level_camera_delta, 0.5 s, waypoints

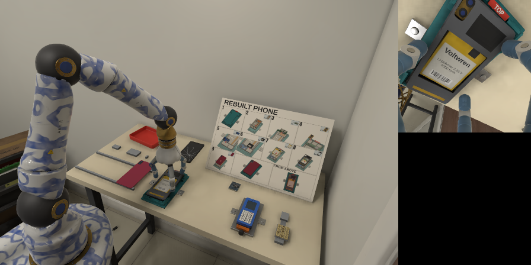R -98 613 711, 1 100 1, 96 -1 -28, 96, tips 0 -56 147, 48 28 147, -49 28 147. Base. Camera 1479, 1 51 86, 100 -2 0

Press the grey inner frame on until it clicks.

R499501491499513502501t500500500i500500500m500500500 B500500500
